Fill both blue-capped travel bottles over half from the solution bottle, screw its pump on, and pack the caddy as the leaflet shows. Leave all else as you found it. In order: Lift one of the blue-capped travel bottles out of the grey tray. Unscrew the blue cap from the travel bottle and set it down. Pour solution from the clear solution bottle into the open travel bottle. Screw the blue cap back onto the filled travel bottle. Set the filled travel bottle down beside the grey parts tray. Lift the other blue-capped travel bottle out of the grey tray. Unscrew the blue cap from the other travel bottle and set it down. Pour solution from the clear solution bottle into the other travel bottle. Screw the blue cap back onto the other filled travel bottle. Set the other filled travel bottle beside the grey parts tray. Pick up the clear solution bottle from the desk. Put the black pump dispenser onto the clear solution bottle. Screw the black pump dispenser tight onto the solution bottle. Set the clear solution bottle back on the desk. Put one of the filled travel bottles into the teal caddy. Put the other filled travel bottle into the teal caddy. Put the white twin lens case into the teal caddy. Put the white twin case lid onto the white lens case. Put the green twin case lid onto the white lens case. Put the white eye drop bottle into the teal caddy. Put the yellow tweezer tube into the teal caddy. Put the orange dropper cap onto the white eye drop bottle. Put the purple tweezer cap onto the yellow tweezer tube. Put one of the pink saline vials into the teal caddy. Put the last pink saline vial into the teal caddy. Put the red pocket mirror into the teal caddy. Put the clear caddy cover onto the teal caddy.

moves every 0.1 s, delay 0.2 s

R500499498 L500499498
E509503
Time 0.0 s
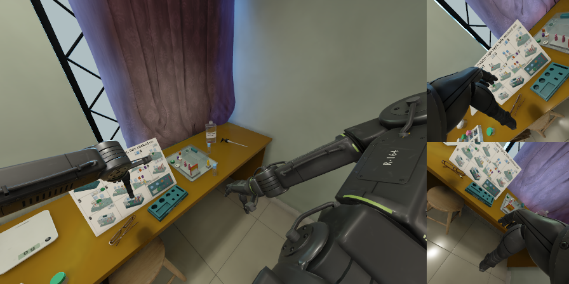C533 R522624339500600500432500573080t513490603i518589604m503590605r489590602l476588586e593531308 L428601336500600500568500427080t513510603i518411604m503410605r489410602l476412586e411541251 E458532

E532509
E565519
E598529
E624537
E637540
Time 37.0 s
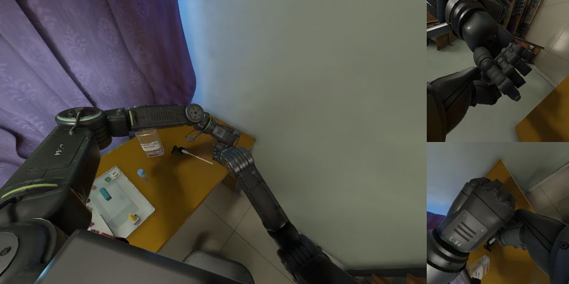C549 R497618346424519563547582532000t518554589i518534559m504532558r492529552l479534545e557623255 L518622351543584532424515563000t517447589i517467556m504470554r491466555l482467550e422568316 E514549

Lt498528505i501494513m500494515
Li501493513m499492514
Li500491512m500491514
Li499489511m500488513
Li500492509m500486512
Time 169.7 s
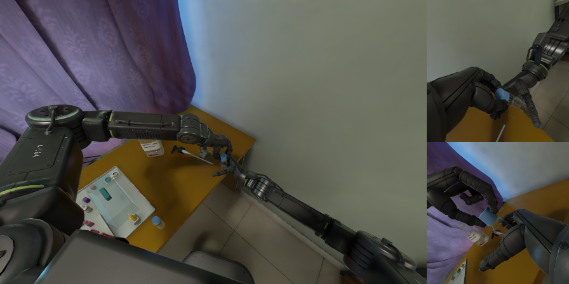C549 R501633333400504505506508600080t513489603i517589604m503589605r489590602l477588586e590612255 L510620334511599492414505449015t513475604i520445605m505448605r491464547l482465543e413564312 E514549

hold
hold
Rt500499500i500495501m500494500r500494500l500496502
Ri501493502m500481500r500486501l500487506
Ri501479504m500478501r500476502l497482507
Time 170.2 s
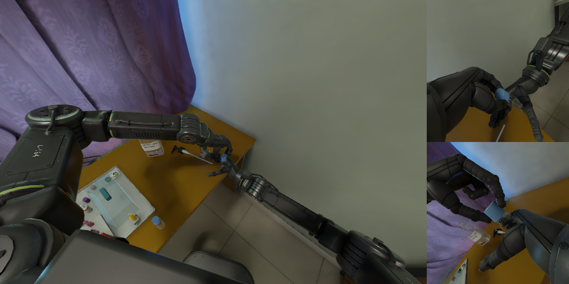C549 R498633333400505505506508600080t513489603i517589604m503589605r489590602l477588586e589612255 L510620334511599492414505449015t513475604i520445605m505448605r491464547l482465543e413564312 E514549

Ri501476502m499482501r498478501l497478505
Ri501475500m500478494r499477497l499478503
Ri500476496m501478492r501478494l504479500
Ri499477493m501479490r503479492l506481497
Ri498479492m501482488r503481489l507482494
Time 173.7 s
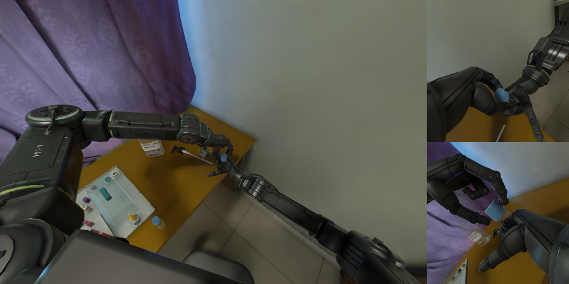C549 R498633333400505505506508599028t513488603i516528561m504529557r492528552l484525553e589612255 L510620334511599492414505449029t512481604i520439605m506440605r491466548l482465543e413564312 E514549

Lr500500502l501501503
hold
Lr500500502
Lr500500502l500500501
Ll500500501
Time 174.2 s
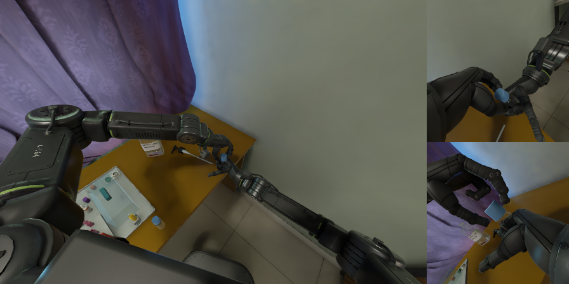C549 R498633333400505505506508600028t513488603i516528561m504529557r492528552l484525553e589612255 L510620334511599492414505449032t512483604i520438605m506438605r492466553l482467549e413564312 E514549

Rt500510502i501504496m500505497r500505496l500503495
Rt500524501r500505497 Lr500500501
Rt500534501m501506497r501505497l500504496
Rt501540498l500504496
Rt505544489i500501497r500504495l500504496
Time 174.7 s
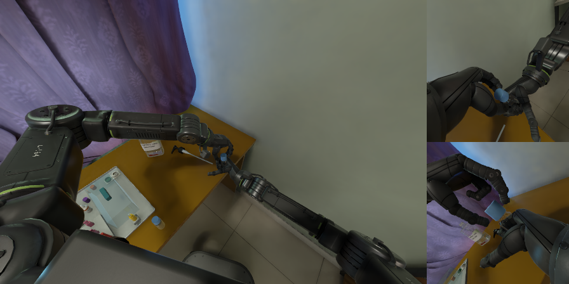C549 R498633333400505505506508600019t513499605i517531560m504530557r492528553l483527550e589612255 L510620334511599492414505449032t512483604i520438605m506438605r492466555l482467550e413564312 E514549

Rt507543478m500504495r499503493l501504496
Rt507532477m499504494r499503492l501505496
Rt506524476m499503492r498503491
Rm499502491r498502491l501505498
Rt505518482m499502491r498503490l500505499
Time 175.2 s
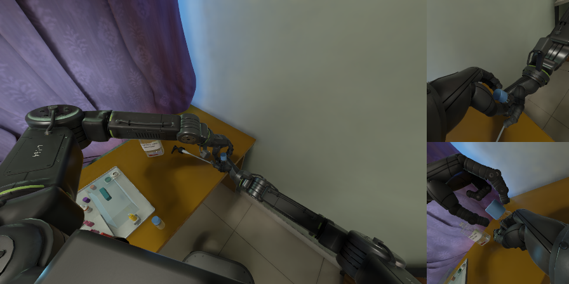C549 R498633333400505505506508600000t517550594i517533560m505532558r492529553l482530546e589612255 L510620334511599492414505449032t512483604i520438605m506438605r492466555l482467550e413564312 E514549

hold
Rr500503492l499506500
hold
hold
R500499499499500501500m501508501r500507500l504496501 L502498500501503502500t500503500i500498500m500498500
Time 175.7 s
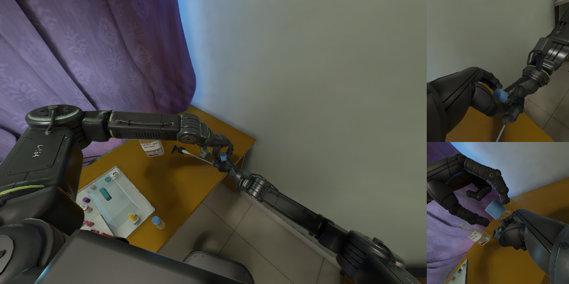C549 R498633333400505505506508600000t517554589i518533560m504529554r492527550l479534545e589612255 L510620334511599492414505449032t512483604i520438605m506438605r492466555l482467550e413564312 E514549

R499497500497500502500m501509503r500508501l504495499 L503497501502507503500
R499495500495500504500m501510503r500508501l505495498 L504496502505514507500
R499492500493499506500m500509501l505495498 L504495502509521510500
R498490500490499509500m500506497r500504494l503499499 L504493503513529512500
R498487501487498511500m500504494l500502501 L504493503516534511500
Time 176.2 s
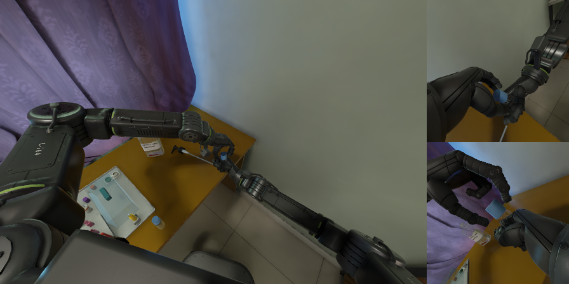C549 R498632333400502505505511599000t517554589i518534560m505533560r492531555l482529545e589612255 L510620335507600493411503455036t512485604i520436605m506436605r492466555l482467550e415562313 E514549

R497485502485498514500 L503492504517539508500
R497483502483498516500 L501491505517542503500
R497481502482499517500l498506502 L500490506516543497500
R498479503480499518500l497507503 L499490507513542491500
R498478504480499519500l497507503 L498491508510538484500
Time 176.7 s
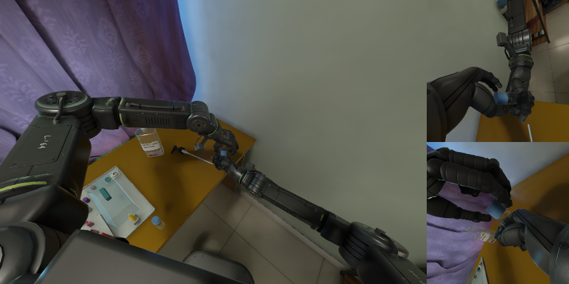C549 R497625334402483504498534594000t517554589i518534560m505534559r492531555l482529545e591608260 L511617338497598519401494512036t512485604i520436605m506436605r492466555l482467550e419558316 E514549

R498478505481499520500l499505501 L497491510507534479500
R499478506482499520500l502500499 L497492510503527475500
R500479506484499519500l505495497 L498494510501521474500
R501480506486499517500 L500497510500514476500e499528493
R501482505488500515500l504494497 L502500509499508479500
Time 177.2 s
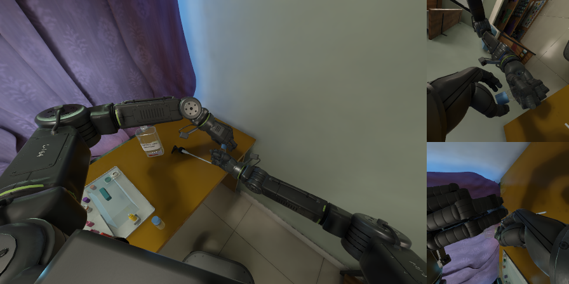C549 R496616337409459511485556582000t517554588i518534560m505533559r493531555l478536547e592605263 L512613342531592525419511558036t512485604i520436605m506436605r492466556l482467550e416566313 E514549

R501485505490500512500l504494497 L506504508500503485500
R501488504492500509500l503495498 L508507506500500491500
R501491502495500506500l501499499 L510510505
R501495501497500504500l499504502 L511511504500499499500
Rl498507503 L511512503
